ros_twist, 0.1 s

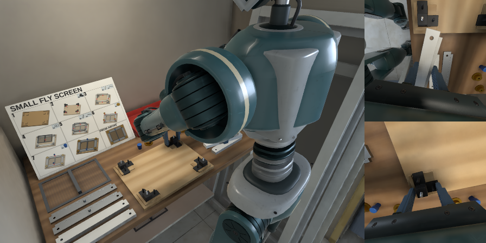R 427 -11 853, 0 0 -100, 14 99 0, 52. L 223 -104 913, 1 0 -100, 93 -36 1, 33. Base. Camera -208 524 1479, 61 -58 -54, -71 -71 -4

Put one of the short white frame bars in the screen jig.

right_twist: {linear: {x: 0.000, y: 0.000, z: 0.000}, angular: {x: 0.00, y: 0.00, z: 0.00}}
right_gripper: {position: 0.052}
left_twist: {linear: {x: 0.110, y: 0.265, z: -0.010}, angular: {x: -0.01, y: -0.01, z: -1.05}}
left_gripper: {position: 0.023}
cmd_vel: {linear: {x: 0.000, y: 0.000}, angular: {z: 0.00}}
